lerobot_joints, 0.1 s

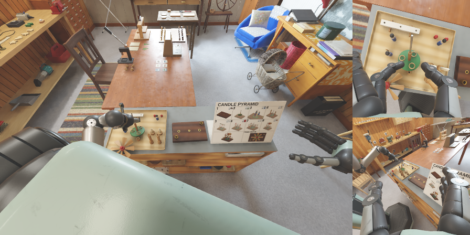R joints -28 68 32 116 -54 45 144, 426 -283 445, 25 93 -27, 94 -30 -14, 126, tips 0 -75 145, 23 74 147, 0 74 147, -23 74 147. L joints -15 9 37 122 -76 -72 170, 399 437 173, 43 22 -88, 50 -86 3, 36, tips 0 31 145, 23 -102 130, 0 -23 145, -23 -102 130. Torso joints 871. Base. Head 22 56. Camera 117 25 835, 52 21 -83, 38 -93 0
{"right_j1.pos": -28.4, "right_j2.pos": 68.3, "right_j3.pos": 31.8, "right_j4.pos": 115.8, "right_j5.pos": -54.4, "right_j6.pos": 45.4, "right_j7.pos": 143.9, "right_grip.pos": 100, "right_thumb_x.pos": 0.0, "right_thumb_y.pos": -75.3, "right_thumb_z.pos": 145.1, "right_index_x.pos": 23.0, "right_index_y.pos": 73.6, "right_index_z.pos": 146.7, "right_middle_x.pos": 0.0, "right_middle_y.pos": 73.6, "right_middle_z.pos": 146.7, "right_ring_x.pos": -23.0, "right_ring_y.pos": 73.6, "right_ring_z.pos": 146.7, "left_j1.pos": -14.6, "left_j2.pos": 8.7, "left_j3.pos": 37.2, "left_j4.pos": 122.3, "left_j5.pos": -76.1, "left_j6.pos": -71.7, "left_j7.pos": 169.8, "left_grip.pos": 28, "left_thumb_x.pos": 0.0, "left_thumb_y.pos": 30.9, "left_thumb_z.pos": 144.7, "left_index_x.pos": 23.0, "left_index_y.pos": -101.7, "left_index_z.pos": 129.8, "left_middle_x.pos": 0.0, "left_middle_y.pos": -22.5, "left_middle_z.pos": 145.4, "left_ring_x.pos": -23.0, "left_ring_y.pos": -101.7, "left_ring_z.pos": 129.8, "t1.pos": 870.5, "forward.pos": 0.0, "left.pos": 0.0, "turn_left.pos": 0.0, "pan.pos": 22.0, "tilt.pos": 55.9}

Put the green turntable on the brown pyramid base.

{"right_j1.pos": -28.6, "right_j2.pos": 68.1, "right_j3.pos": 32.4, "right_j4.pos": 116.1, "right_j5.pos": -54.7, "right_j6.pos": 45.5, "right_j7.pos": 143.9, "right_grip.pos": 100, "right_thumb_x.pos": 0.0, "right_thumb_y.pos": -75.3, "right_thumb_z.pos": 145.1, "right_index_x.pos": 23.0, "right_index_y.pos": 73.6, "right_index_z.pos": 146.8, "right_middle_x.pos": 0.0, "right_middle_y.pos": 73.6, "right_middle_z.pos": 146.8, "right_ring_x.pos": -23.0, "right_ring_y.pos": 73.6, "right_ring_z.pos": 146.8, "left_j1.pos": -10.0, "left_j2.pos": 5.4, "left_j3.pos": 39.7, "left_j4.pos": 120.1, "left_j5.pos": -83.0, "left_j6.pos": -76.6, "left_j7.pos": 172.2, "left_grip.pos": 31, "left_thumb_x.pos": 0.0, "left_thumb_y.pos": 28.7, "left_thumb_z.pos": 144.4, "left_index_x.pos": 23.0, "left_index_y.pos": -103.2, "left_index_z.pos": 129.3, "left_middle_x.pos": 0.0, "left_middle_y.pos": -27.3, "left_middle_z.pos": 146.3, "left_ring_x.pos": -23.0, "left_ring_y.pos": -103.2, "left_ring_z.pos": 129.3, "t1.pos": 869.8, "forward.pos": 0.0, "left.pos": 0.0, "turn_left.pos": 0.0, "pan.pos": 21.9, "tilt.pos": 55.7}
